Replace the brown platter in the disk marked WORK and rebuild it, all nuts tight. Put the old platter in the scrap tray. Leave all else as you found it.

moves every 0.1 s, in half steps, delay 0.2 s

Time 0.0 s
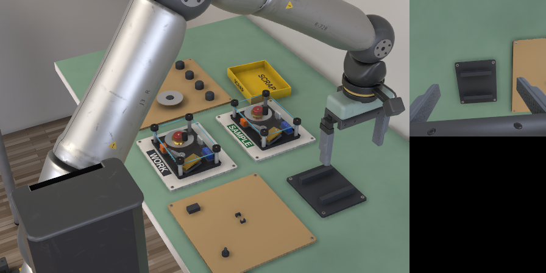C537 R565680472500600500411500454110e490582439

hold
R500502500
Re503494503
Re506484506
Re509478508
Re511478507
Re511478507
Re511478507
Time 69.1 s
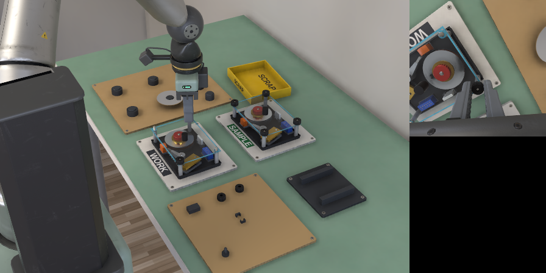C537 R488705537500600500478500597017e436578507

R502500499500382500500
R502500499500382500500
R502500499500384500500
R502500499500382500500e530494482
R502500499500382500500
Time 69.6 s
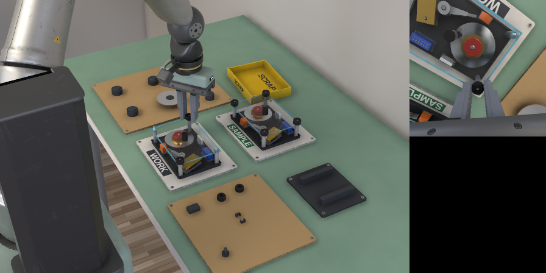C537 R488705537500600500402500522017e447574500

R502500499500382500500
R500500500500384500500
R500500500500384500500
R500500500500382500500
R500500500500382500500
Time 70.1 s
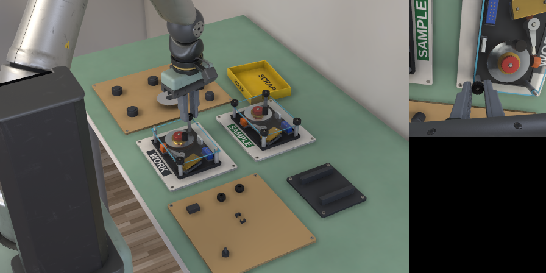C537 R488704537500600500438500422017e456573494

R500500500498382501500
R500500500498382501500
R500500500499384503500
R500500500499384503500
R500500500500390500500
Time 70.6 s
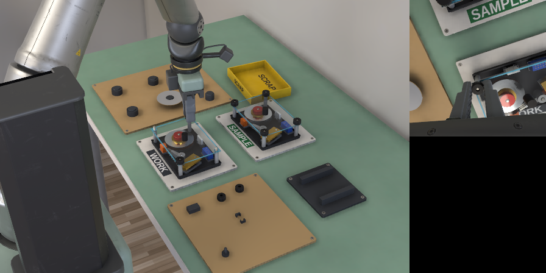C537 R488704537500600500543500410017e466573488

R502500499500432500500e529506480
hold
R502500499500498500500
hold
R502500499500502500510
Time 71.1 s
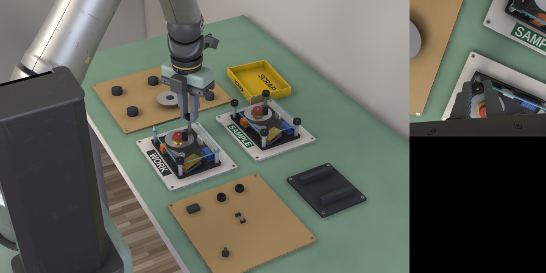C537 R488704537500600500583500445017e472575484

R502500499500512500508
R502500499500528500500
R498500501500564500500
R498500501500598500500
R500500500500614500500
R500500500500618500500
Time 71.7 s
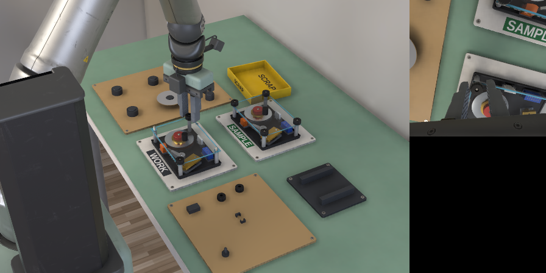C537 R488704537500600500559500419025e468574486

R500500500499618498500
R500500500499618498500
R500500500500618500500
R499500498500616500500
R500500500500616500500
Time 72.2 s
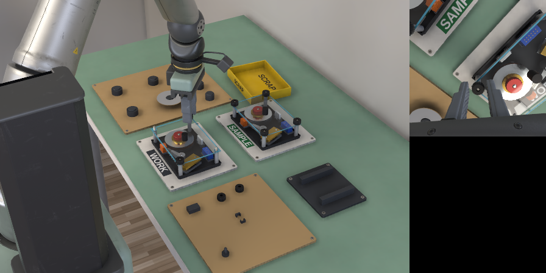C537 R488704537500600500453500412025e459573492

R498500501500618500500
R500500500499618498500
R500500500499616498500
R500500500500616500500
R500500500500618500500e461510528
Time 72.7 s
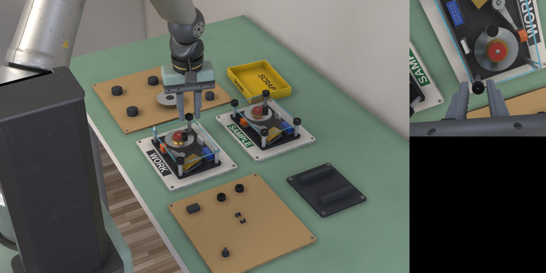C537 R488704537500600500400500504025e449574498

R500500500500618500500
R500500500500616500500
R499502498500616500500
R500502500500618500500
R500500500500618500500
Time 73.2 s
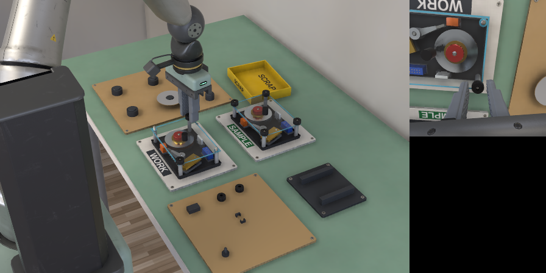C537 R488704537500600500460500592025e439577505

R500500500500616500500
R498500501500616500500
R500500500500618500500
R502500499499618498500e454532528
R500500500499618498500
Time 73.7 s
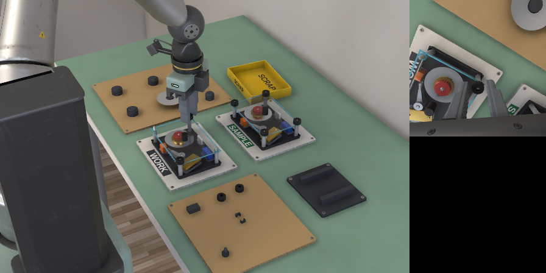C537 R488704537500600500565500576025e428583512

R498500501500618500500
R500500500500618500500
R500502500500616500500
R500502500500616500500
R502500499500618500500
